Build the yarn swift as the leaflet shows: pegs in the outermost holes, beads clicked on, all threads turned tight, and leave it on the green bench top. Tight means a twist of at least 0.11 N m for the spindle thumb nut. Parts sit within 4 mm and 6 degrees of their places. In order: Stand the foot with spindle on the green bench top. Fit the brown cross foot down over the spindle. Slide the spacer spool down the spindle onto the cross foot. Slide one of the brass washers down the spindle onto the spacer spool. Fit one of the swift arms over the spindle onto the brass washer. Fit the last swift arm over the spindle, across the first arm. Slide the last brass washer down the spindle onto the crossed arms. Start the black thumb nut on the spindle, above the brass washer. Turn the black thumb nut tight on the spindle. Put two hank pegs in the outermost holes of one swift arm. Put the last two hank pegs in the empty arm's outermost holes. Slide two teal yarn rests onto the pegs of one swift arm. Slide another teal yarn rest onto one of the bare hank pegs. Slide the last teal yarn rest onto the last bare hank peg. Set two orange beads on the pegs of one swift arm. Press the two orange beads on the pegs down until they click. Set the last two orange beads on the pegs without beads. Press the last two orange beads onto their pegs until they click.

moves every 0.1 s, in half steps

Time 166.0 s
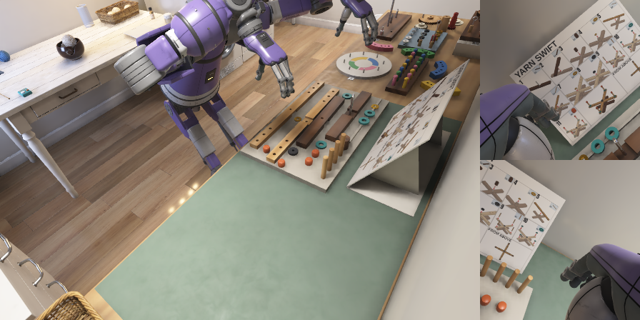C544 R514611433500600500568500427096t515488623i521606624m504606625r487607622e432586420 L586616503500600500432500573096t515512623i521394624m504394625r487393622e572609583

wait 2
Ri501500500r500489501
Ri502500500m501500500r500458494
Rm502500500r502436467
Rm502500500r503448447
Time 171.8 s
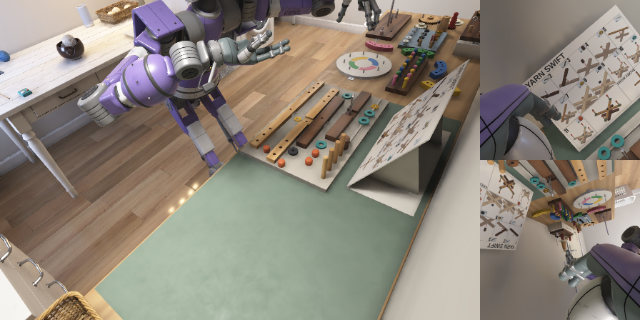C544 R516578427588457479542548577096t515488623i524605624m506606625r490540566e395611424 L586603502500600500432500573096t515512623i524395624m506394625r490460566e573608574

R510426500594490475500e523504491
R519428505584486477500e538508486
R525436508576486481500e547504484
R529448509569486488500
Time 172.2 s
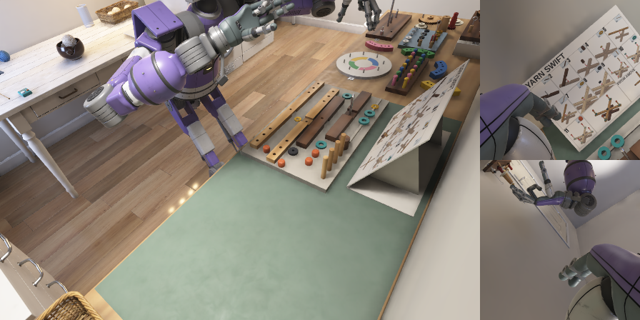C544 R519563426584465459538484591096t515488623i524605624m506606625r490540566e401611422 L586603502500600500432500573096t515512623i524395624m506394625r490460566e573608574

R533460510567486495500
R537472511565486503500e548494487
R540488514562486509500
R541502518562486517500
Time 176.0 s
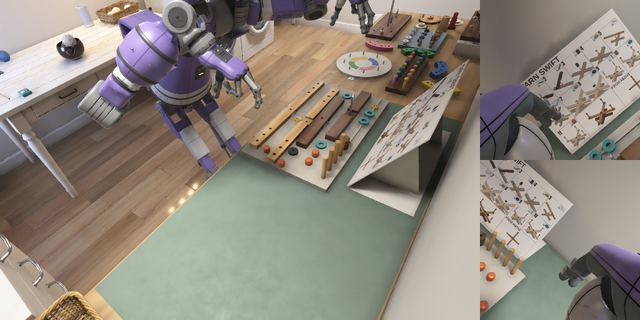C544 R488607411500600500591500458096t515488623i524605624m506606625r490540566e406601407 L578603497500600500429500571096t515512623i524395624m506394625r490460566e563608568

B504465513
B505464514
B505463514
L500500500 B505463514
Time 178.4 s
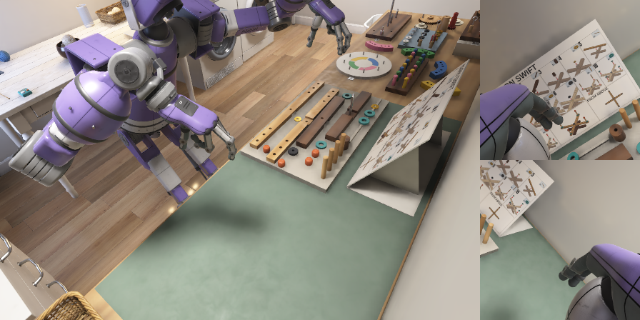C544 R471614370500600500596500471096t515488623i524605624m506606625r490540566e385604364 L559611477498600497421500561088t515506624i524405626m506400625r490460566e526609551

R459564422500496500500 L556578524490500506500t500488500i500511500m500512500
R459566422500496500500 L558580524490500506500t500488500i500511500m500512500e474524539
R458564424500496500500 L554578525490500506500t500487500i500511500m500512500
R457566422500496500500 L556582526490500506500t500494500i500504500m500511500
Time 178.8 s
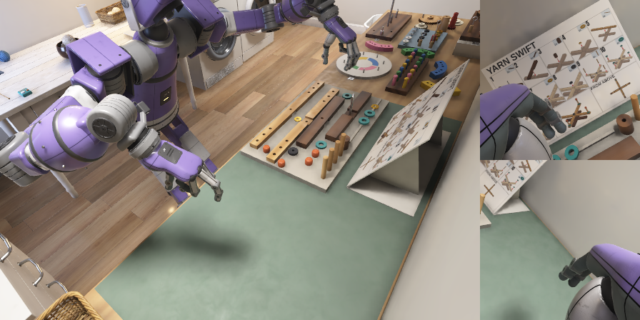C544 R462628354500600501597500474096t515488623i524605624m506606625r490540566e369606368 L571629482492599490421500561058t515490624i524419626m506416625r490460566e520614559

R459564422498496500500 L554580523490500506500t500496500i500504500m500505500
R462564427498496500500 L554580523492500506500t500497500m500504500
R467554439500496500500 L554580523492500506500t500496500i500503500
R476540453 L556580524490498508500t501484498i499509499m500508498r500500498
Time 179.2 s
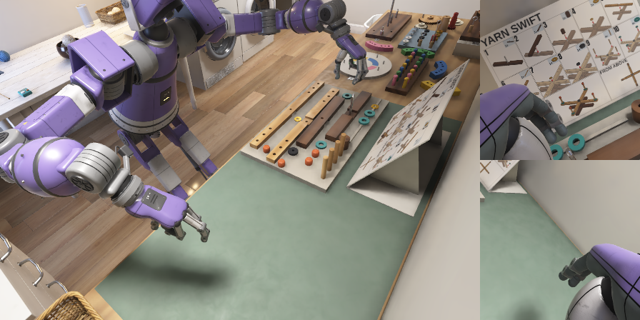C544 R454641338501600500597499477096t515488623i524605624m506606625r490540566e363606371 L582646487487598483421500562048t515485624i524422626m506422625r490460566e518618561

R486522474 L556582524490498508500t500499500i500502500m500501500r499500500
R496506493 L552576523492500506500i500499500r500500501
L543562518493500504500r500500501
L532546514m500498500
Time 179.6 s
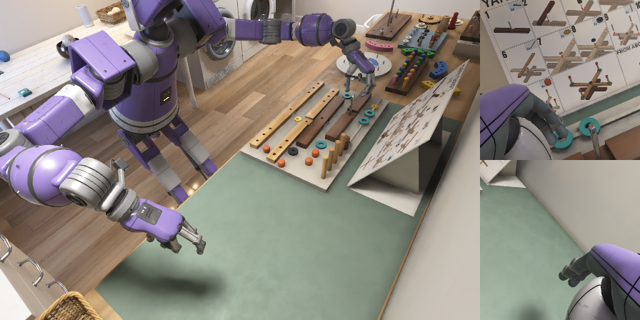C544 R452644335500600500597500478096t515488623i524605624m506606625r490540566e363606371 L593662491481595476421500561044t515483624i524424625m506424625r490460566e520626554

L517524508498500500500i500499500
hold
hold
hold
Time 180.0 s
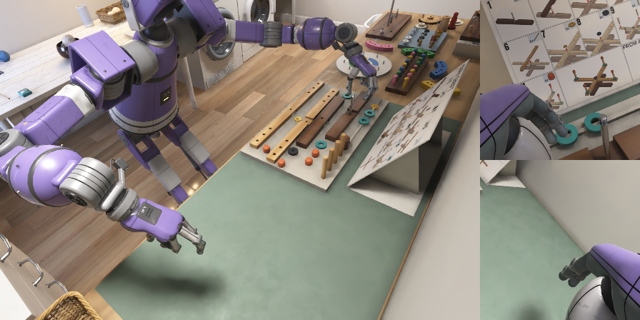C544 R452644335500600500597500477096t515488623i524605624m506606625r490540566e363606371 L595665492481595475421500562046t515484624i524423625m506423625r490460566e520627552

L500520498507500496500
L501540496510498492500
L501542494508498494500
L500534498
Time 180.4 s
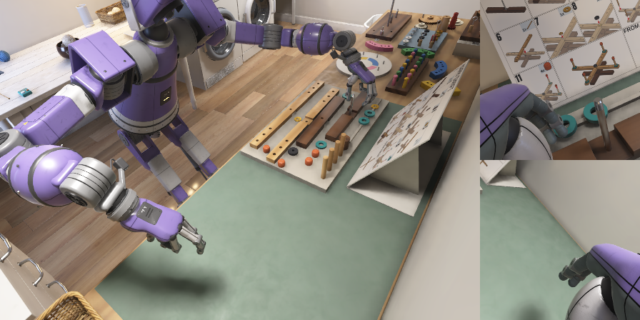C544 R452644335500600500597500477096t515488623i524605624m506606625r490540566e363606371 L596673492485597480421500561046t515484624i524423625m506423625r490460566e520629552

L500530500
L500526500
L500516500
hold
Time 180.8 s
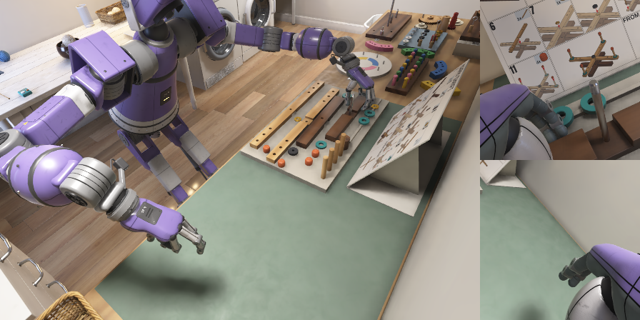C544 R452644335500600500597500477096t515488623i524605624m506606625r490540566e363606371 L596677492485597480421500561046t515484624i524423625m506423625r490460566e519631551

hold
Lt500497500i500503500m500502500
Lt500495500i500505500m500505500
Lt500495500i500505500
Lt500495500i500505500m500504500
Lt500501500i500500499m500505500
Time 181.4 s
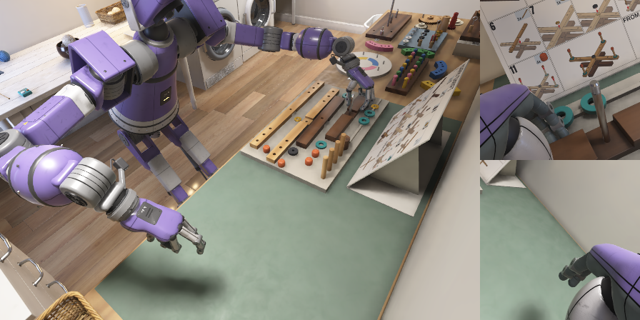C544 R452644335500600500597500477096t515488623i524605624m506606625r490540566e363606371 L596677492485597480421500561038t515480625i524427626m506427625r490460566e519631551

Lt500492498i500504499m500503499
Lt502476494i499511498m500510497r500500497
Lt504462487i498518496m500515494
Lt504460485i498520495m500518493r500500497
Lt504460484i498522493m499520492r500500497
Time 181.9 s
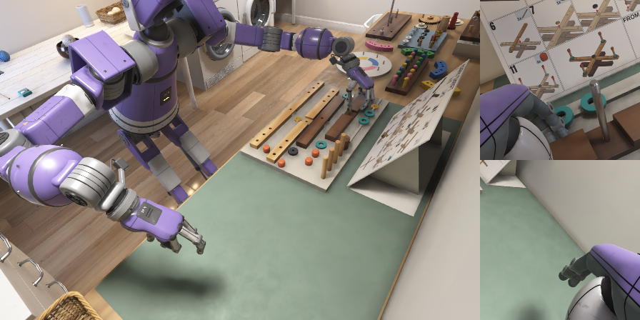C544 R452644335500600500597500477096t515488623i524605624m506606625r490540566e363606371 L596677492485597480421500561034t515477624i524429625m507428625r490460563e519631551

Lr500500497
hold
Lr500499497
L500496500
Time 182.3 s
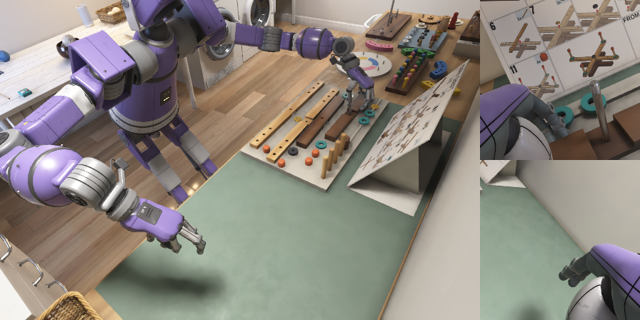C544 R452644335500600500597500477096t515488623i524605624m506606625r490540566e363606371 L596677492485597480421500561034t515477624i525429625m506428625r490460560e519631551

L500480500
L500460500t505461484r500499498
L500446500
L500434500500498500500
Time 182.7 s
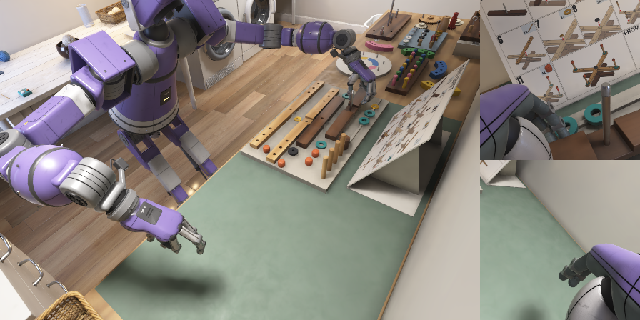C544 R452644335500600500597500477096t515488623i524605624m506606625r490540566e363606371 L596670492485597481421500561034t515477624i525429625m506429625r490458557e520629552

L500416500500494502500m500519493r500499498
L493406494498490501500e507462514
L473414475498488501500
L451436454498488501500
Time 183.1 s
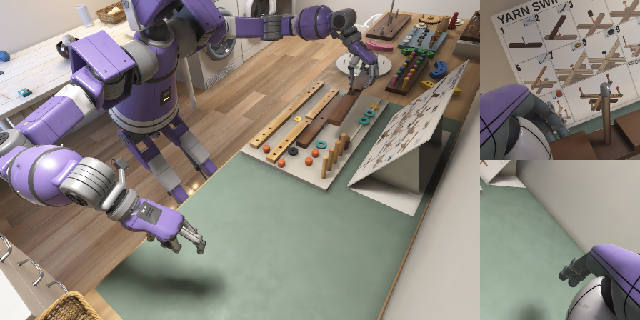C544 R452644335500600500597500477096t515488623i524605624m506606625r490540566e363606371 L592651488486597479416500554034t515477624i525429625m507429625r490457555e521622555

L435466437498488501500
L426490429498488501500
L423502426497488503500
L422504424497488503500
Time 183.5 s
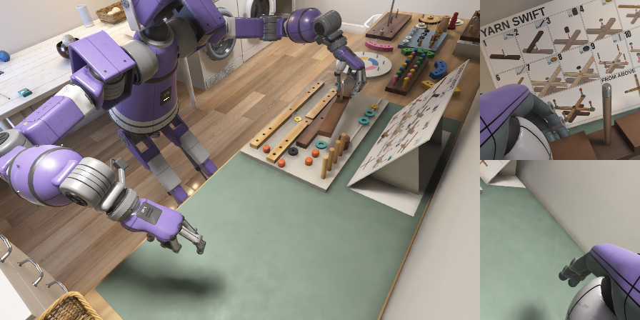C544 R452644335500600500597500477096t515488623i524605624m506606625r490540566e363606371 L578648475488597477412500547034t515477624i525429625m507429625r490457555e520622556

L422502424498488501500
L422502424496490501500
L422502424496490501500
L422502424497488503500
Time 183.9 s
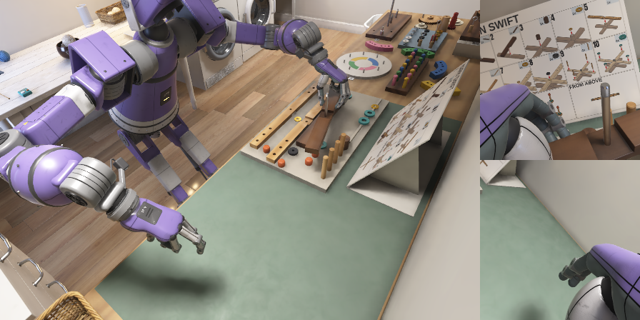C544 R452644335500600500597500477096t515488623i524605624m506606625r490540566e363606371 L559649456490596474408501539034t515477624i525429625m507429625r490457555e522628549

L423500424497488503500t506460483i496522493
L420502423498490501500e512528425
L420502423498490501500e509526418
L425502427498490501500e504526413
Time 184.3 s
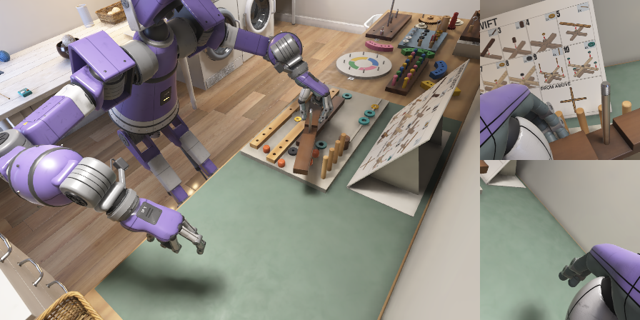C544 R452644335500600500597500477096t515488623i524605624m506606625r490540566e363606371 L542650440491596472405500531034t516477624i523429625m507429625r490457555e524635533

L423502426498490501500e498526403
L423502426498488501500e493522400
L420502423498488501500e486518394
L423502426498490500500e479514398
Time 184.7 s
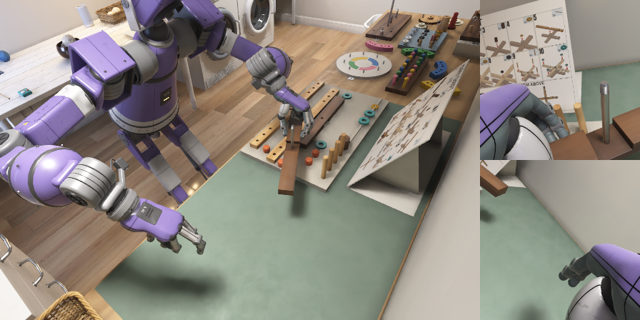C544 R452644335500600500597500477096t515488623i524605624m506606625r490540566e363606371 L528650426493595471403500523034t516477624i523429625m507429625r490457555e523640511

L421502426498490500500e471510397
L423502426498490501500e466506399
L421502426498488501500e462500401
L421502426496488501500e467480406
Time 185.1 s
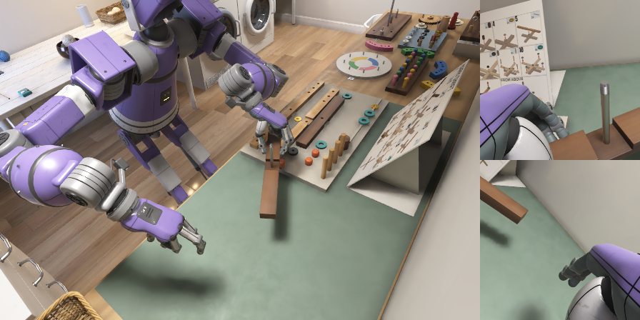C544 R452644335500600500597500477096t515488623i524605624m506606625r490540566e363606371 L511651409495595469401500515034t516477624i523429625m507429625r490457555e516641488

L423506426496486501500e478454412
L426514429496484501500e477444416
L430532432498486501500e469452425
L438554440498488501500e463466438
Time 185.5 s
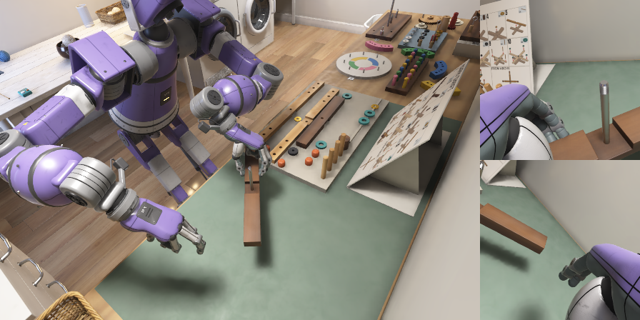C544 R452644335500600500597500477096t515488623i524605624m506606625r490540566e363606371 L493657392499595467400500503034t516477624i523429625m507429625r490457555e510631470

L454576458496488501500e471480458
L467590474496490501500e476488470
L484580488498492501500e485496484
L495562497498494501500e489510495
